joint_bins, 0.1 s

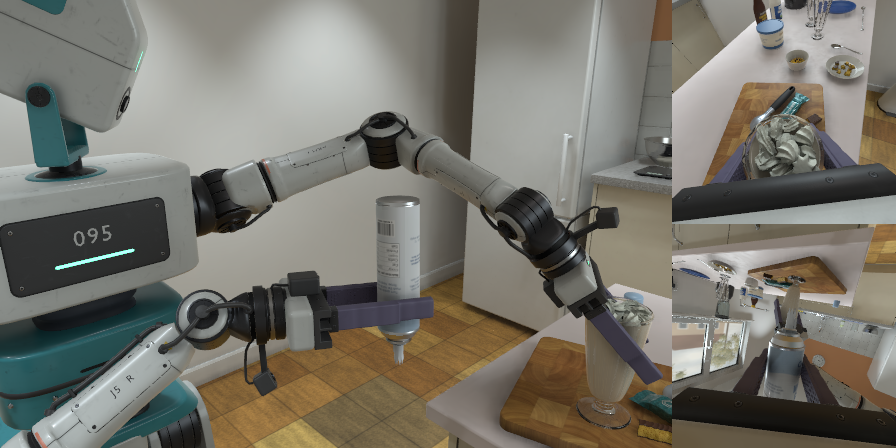R joints 51 -3 -66 102 5 -37 35, 454 289 244, 49 87 0, -87 49 -9, 53. L joints -52 121 35 79 -103 45 -123, 634 570 130, 58 34 -74, 50 -87 0, 84. Torso joints 381. Camera 856 -176 533, -73 61 -30, 65 76 -2

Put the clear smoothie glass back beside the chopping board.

128 128 127 128 126 128 130 85 127 129 128 127 128 127 128 148 128
